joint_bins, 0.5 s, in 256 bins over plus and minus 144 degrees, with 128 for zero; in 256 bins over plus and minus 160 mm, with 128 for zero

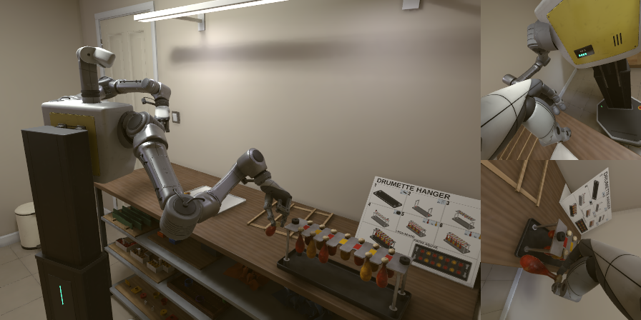R joints -41 45 38 129 19 -103 23, 121 -723 197, -59 -22 -78, 58 -78 -22, 7, tips 16 34 134, 17 65 135, 7 48 68, -11 46 60. L joints 97 40 -66 121 132 -65 -45, 373 -67 388, 0 0 -100, 79 61 0, 35, tips 14 -25 134, 25 -77 136, 7 -76 135, -11 -44 71. Torso joints 874. Base. Camera -832 -964 691, 89 36 -27, 38 -92 2

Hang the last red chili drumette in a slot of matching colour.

133 134 128 103 122 127 137 0 128 128 128 128 128 128 128 128 128 128 128 128 128 128 128 128 128 128 128 86 128 128 128 128 128 128 128 128 128 128 128 128 127 128 128 128
